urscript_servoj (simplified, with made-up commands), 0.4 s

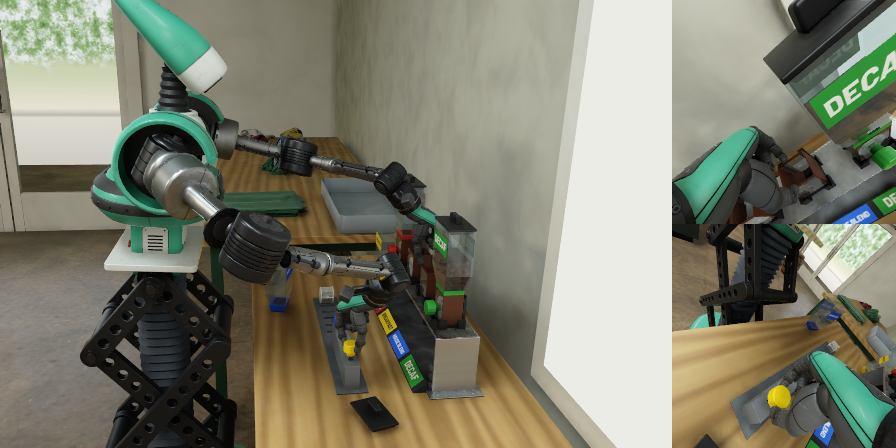R joints 66 56 -87 90 113 -71 -98, 394 -210 840, 1 0 -100, -51 86 -1, 15, tips 15 25 124, 16 66 125, 6 44 69, -9 40 61, -20 39 56. L joints 77 7 -79 68 39 -73 63, 609 -56 972, 1 -1 -100, -100 1 -1, 21, tips 15 -22 125, 15 -71 126, 7 -44 74, -10 -40 66, -21 -39 59. Torso joints 316. Base. Camera 196 -1385 1484, 13 95 -30, 99 -13 2
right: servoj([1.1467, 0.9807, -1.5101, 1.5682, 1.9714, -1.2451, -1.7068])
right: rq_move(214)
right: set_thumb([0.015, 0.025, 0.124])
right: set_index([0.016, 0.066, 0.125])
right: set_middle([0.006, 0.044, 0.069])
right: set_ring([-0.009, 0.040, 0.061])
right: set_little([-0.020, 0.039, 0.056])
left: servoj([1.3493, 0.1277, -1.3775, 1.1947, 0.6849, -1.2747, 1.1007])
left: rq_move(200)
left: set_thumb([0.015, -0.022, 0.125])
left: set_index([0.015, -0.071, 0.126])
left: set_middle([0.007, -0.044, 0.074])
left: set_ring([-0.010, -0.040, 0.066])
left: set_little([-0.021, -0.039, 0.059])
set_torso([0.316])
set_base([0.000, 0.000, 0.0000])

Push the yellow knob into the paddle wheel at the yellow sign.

right: servoj([1.2486, 1.0556, -1.5009, 1.7070, 1.9873, -1.2757, -1.6165])
right: rq_move(253)
right: set_thumb([0.016, 0.036, 0.121])
right: set_index([0.016, 0.055, 0.122])
right: set_middle([0.006, 0.044, 0.064])
right: set_ring([-0.009, 0.041, 0.057])
right: set_little([-0.021, 0.040, 0.052])
left: servoj([1.3364, 0.4444, -1.3729, 1.6467, 0.7468, -1.2421, 0.9734])
left: rq_move(232)
left: set_thumb([0.015, -0.028, 0.124])
left: set_index([0.015, -0.061, 0.125])
left: set_middle([0.006, -0.044, 0.074])
left: set_little([-0.021, -0.039, 0.060])
set_torso([0.317])
